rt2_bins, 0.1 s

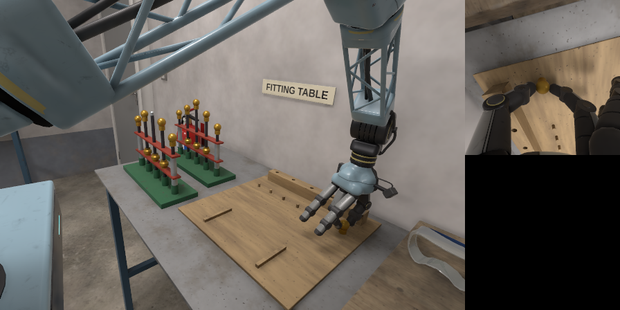R 825 61 50, -5 1 -100, -98 17 5, 24, tips 0 -24 176, 30 125 157, 0 23 178, -30 125 157. Camera 219 -256 466, 52 78 -36, 84 -54 4

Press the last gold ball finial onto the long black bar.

0 128 128 128 128 128 128 232 128 133 126 128 126 129 128 122 125 128 127 129
